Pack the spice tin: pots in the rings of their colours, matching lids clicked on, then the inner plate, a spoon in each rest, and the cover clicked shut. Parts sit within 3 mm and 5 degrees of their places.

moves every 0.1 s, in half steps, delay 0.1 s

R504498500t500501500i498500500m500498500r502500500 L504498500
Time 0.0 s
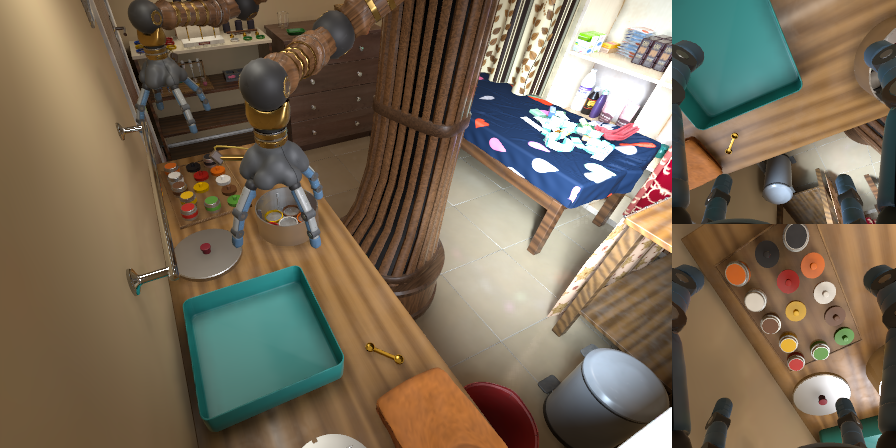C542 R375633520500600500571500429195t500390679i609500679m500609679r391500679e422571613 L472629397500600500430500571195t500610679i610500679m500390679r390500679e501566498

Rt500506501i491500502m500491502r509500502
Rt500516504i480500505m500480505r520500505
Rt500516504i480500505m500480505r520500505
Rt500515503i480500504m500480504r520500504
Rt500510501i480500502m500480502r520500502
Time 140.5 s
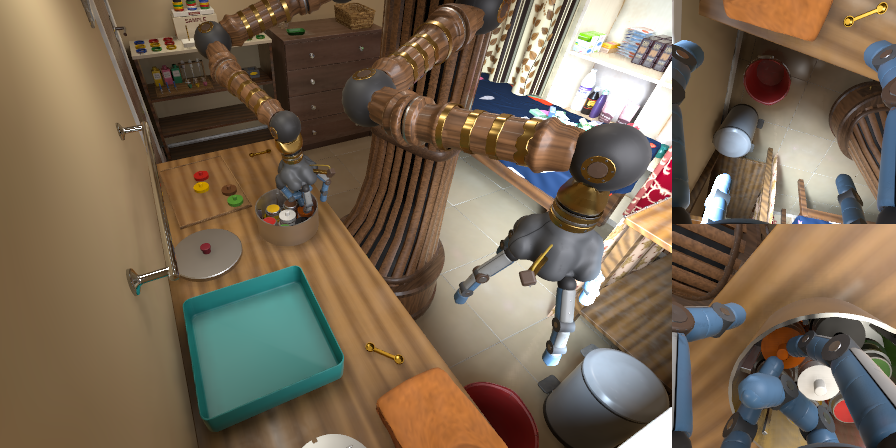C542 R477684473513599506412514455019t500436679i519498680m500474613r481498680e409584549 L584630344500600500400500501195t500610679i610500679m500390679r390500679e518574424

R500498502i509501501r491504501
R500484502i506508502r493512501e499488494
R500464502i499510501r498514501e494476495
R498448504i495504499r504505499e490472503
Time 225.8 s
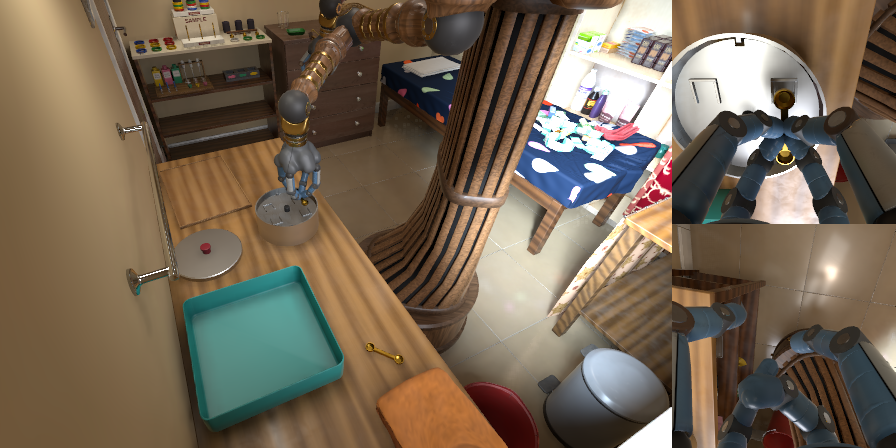C542 R487645630487599503597514480019t500436679i523500679m500474613r478499679e559520690 L474673472498600503533497594004t500512675i511498676m501489675r489503676e514579561

L502518496508500503500
L500522498504500502500
L502520498
L502516498
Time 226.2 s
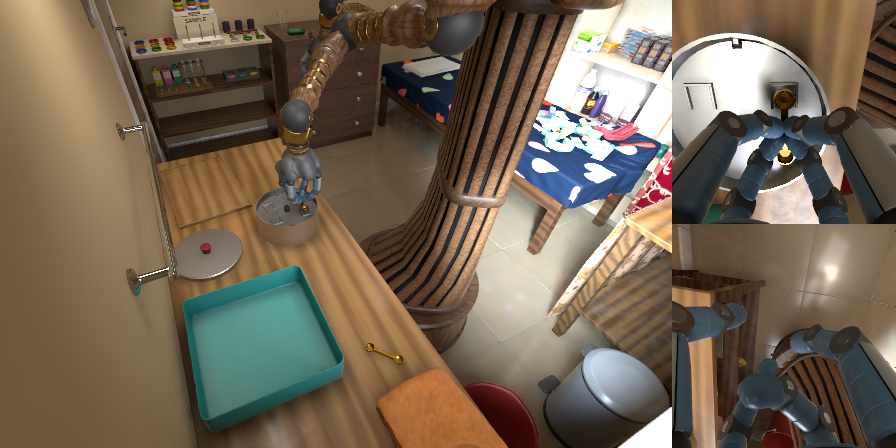C542 R487645630487599503597514480019t500436679i523500679m500474613r478499679e559520690 L474677472497600508534493594004t500512675i511498676m501489675r489503676e511581559

L502510498
hold
hold
hold
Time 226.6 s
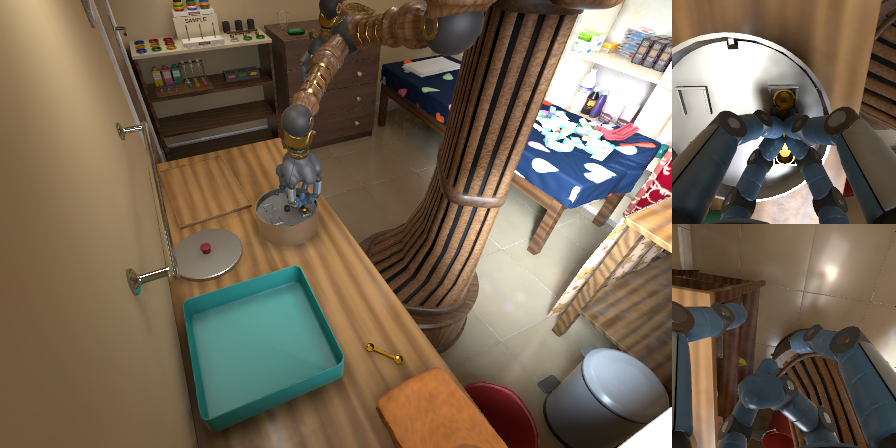C542 R487645630487599503597514480019t500436679i523500679m500474613r478499679e559520690 L474679472497600508534493594004t500512675i511498676m501489675r489504676e512582559

Lt500485490i475502482m499524483r525496482
L500498500t500493496i487502491m499513492r513496492
Lt500503502i502502501m499498501r498496501
Lt500507503i508502503m499493503r492497503
Lt500506503r492497503
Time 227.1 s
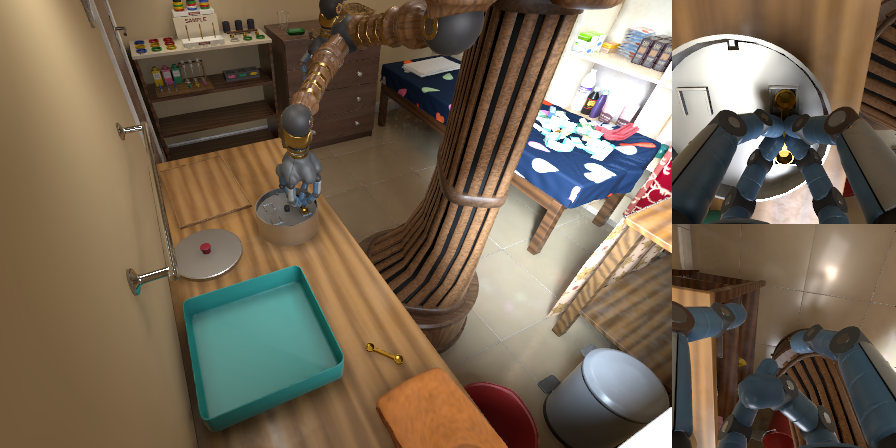C542 R487645630487599503597514480019t500436679i523500679m500474613r478499679e559520690 L474679472497600508534493594008t500515677i513500677m501487676r487502677e512582559

Lm499494503r493498503
L500494496i502500501
L502486498r499500500
L502488498r501500500
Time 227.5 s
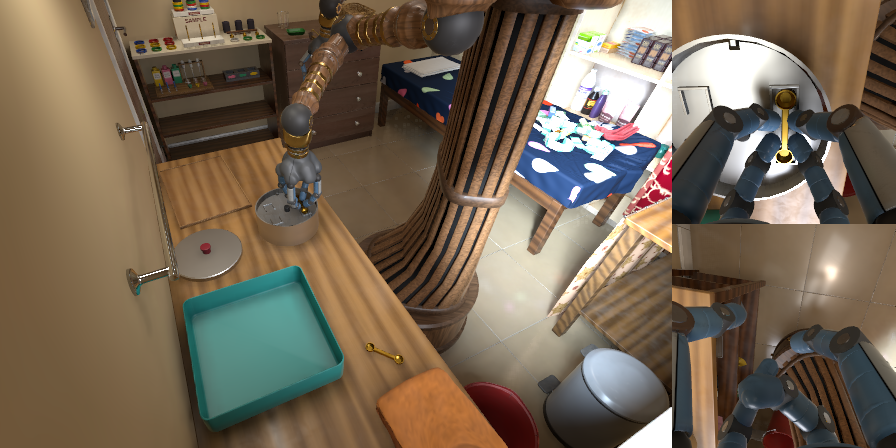C542 R487645630487599503597514480019t500436679i523500679m500474613r478499679e559520690 L474677472497600508534493594018t500519679i519500679m500481679r480500679e512581560

hold
Lr501500500
hold
L502496498t500502500i502500500m500498500r498500500
L502480498t500508500i508500500m500492500r492500500
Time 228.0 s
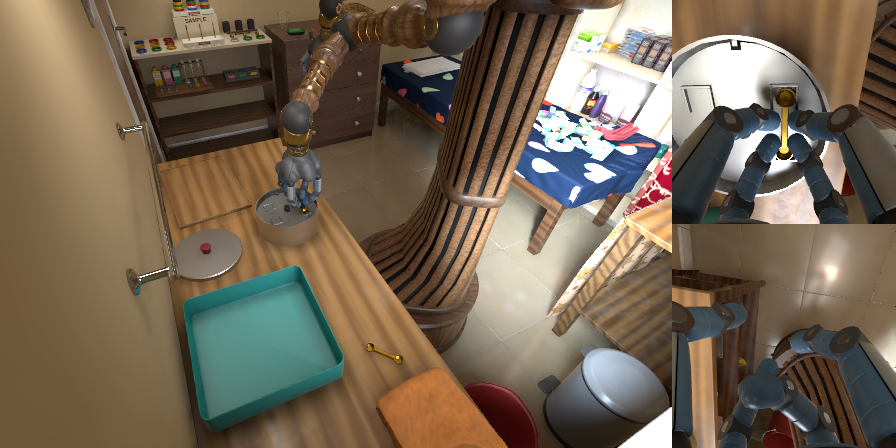C542 R487645630487599503597514480019t500436679i523500679m500474613r478499679e559520690 L474676472497600508534493594019t500519679i519500679m500481679r481500679e512581560

L502462498
L503448494r494500500
L505444486500498500500
L510454467500494500500e473482489
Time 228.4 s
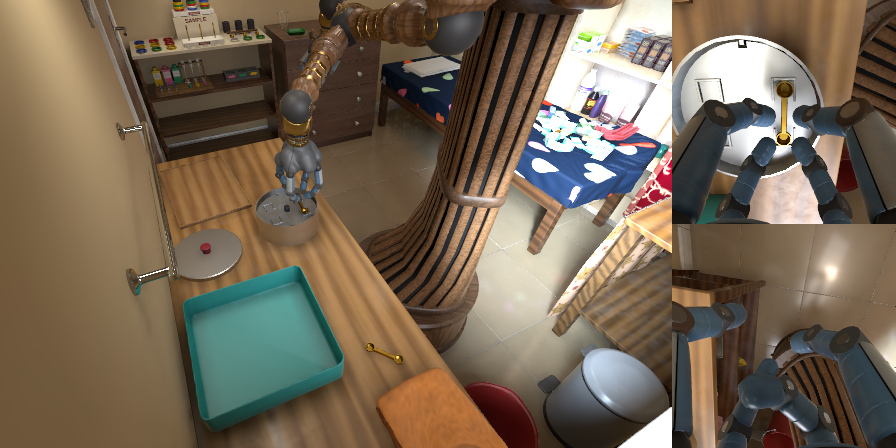C542 R487645630487599503597514480019t500436679i523500679m500474613r478499679e559520690 L475666471496600508533494594034t500527679i526500679m500473679r474500679e511576560

L518472446498492500500e458494475
L524492422498490500500
L532504405496486500500
L537512397496484498500
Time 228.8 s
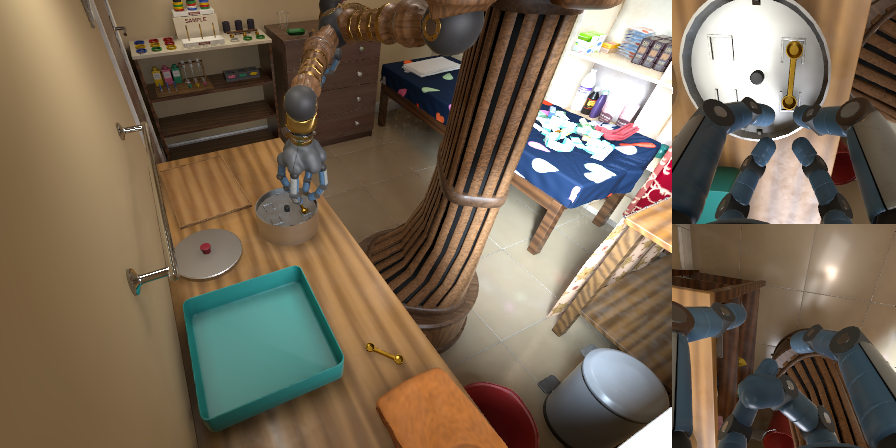C542 R487645630487599503597514480019t500436679i523500679m500474613r478499679e559520690 L479663455496600506525495597034t500527679i527500679m500473679r473500679e499579552

L539516398496484500500
L543518400496484500500
L547516400496484500500
L549514403496484500500
